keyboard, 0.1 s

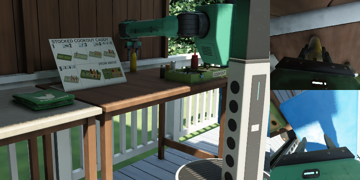R 837 113 2109, 1 100 0, 84 -1 54, 63. L -15 240 2177, 0 100 -1, 91 1 42, 47. Base. Camera 1142, 0 21 98, 100 0 0

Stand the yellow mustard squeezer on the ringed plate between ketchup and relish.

L> d9 r16 s3 x5
